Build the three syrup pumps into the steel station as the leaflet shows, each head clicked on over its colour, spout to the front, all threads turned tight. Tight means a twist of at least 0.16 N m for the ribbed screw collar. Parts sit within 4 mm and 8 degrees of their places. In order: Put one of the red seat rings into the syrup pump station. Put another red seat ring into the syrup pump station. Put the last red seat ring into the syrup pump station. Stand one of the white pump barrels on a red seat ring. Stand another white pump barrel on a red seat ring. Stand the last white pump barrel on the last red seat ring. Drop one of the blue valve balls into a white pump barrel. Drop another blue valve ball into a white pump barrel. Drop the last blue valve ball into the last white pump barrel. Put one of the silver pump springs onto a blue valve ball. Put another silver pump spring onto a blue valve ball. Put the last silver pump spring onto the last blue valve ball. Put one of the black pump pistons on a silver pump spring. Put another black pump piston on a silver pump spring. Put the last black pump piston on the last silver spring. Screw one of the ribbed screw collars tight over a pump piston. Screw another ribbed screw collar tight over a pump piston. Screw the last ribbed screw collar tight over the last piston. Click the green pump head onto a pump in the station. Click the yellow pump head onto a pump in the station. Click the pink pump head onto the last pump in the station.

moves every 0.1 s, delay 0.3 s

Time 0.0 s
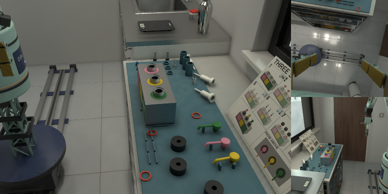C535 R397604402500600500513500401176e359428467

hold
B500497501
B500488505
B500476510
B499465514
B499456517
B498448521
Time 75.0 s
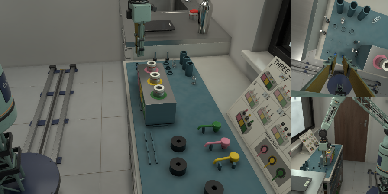C535 R490647559500600498526498403027e437463535

R500503500
hold
hold
hold
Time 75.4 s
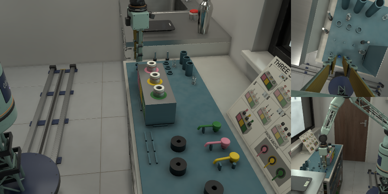C535 R489655562500600499526499403027e439467537

hold
R499511500
R498521500
R499525500
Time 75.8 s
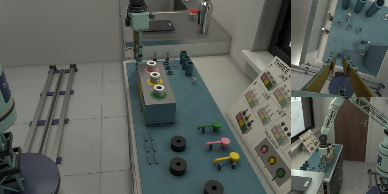C535 R489655562500600500526500403027e439467537

R500519500501499499500
R500513500
R500509500
R500504500
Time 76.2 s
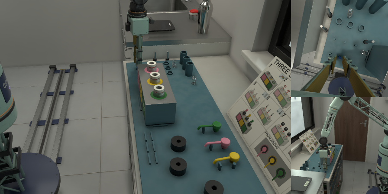C535 R489663562499600500526500403027e443473539

hold
hold
R499500500500500500473
hold
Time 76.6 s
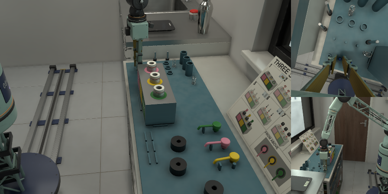C535 R489667562500600500527500404027e444475539

R500500500
hold
hold
hold
hold
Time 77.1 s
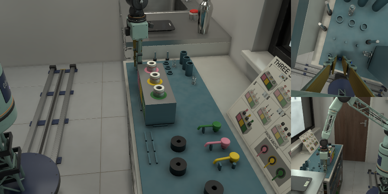C535 R489666562500600500527500404013e444475539

hold
R500485498500501500500
R501468494500502500500
R503457483500502500500
R507459473500503501500
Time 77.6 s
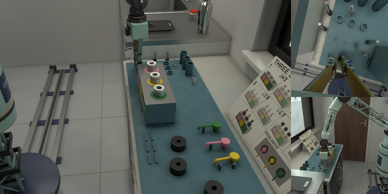C535 R489666562500600500527500404012e443473538

R509462464499503502500
R510465459499504502500
R511470455499504501500
R511473453499504501500
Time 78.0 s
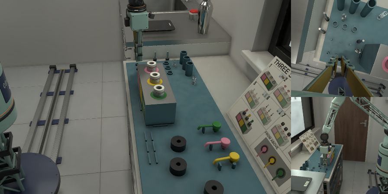C535 R491649553501600501523501403012e437459527

R511476451499504500500
R512478451498504500500
R512480450498504501500
R513481449498504501500
